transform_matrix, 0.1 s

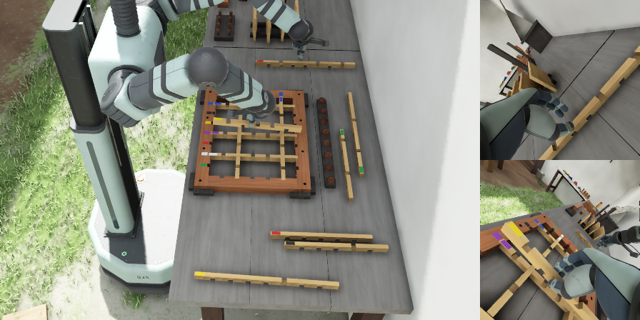R 399 -51 89, -10 -1 -99, -1 100 -1, 7, tips 12 30 104, 19 49 105, 4 50 104, -9 36 47. L 575 351 54, 0 2 -100, -1 -100 -2, 17, tips 12 -25 104, 20 -55 105, 6 -54 105, -8 -34 55. Base. Camera 397 -1126 1160, -2 65 -76, 100 4 1
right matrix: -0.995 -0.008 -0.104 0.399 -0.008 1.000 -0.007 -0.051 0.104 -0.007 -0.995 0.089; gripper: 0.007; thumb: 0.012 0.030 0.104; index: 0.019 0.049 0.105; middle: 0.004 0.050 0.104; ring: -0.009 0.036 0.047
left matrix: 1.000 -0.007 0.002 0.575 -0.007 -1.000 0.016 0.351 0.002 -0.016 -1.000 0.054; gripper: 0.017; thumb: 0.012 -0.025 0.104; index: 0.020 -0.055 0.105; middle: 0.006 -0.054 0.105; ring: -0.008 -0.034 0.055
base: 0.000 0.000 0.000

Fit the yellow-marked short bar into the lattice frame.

right matrix: -0.993 -0.008 -0.114 0.389 -0.008 1.000 -0.003 -0.011 0.114 -0.002 -0.993 0.089; gripper: 0.000; thumb: 0.014 0.050 0.095; index: 0.017 0.038 0.101; middle: 0.005 0.040 0.100; ring: -0.009 0.037 0.047
left middle: 0.006 -0.055 0.104
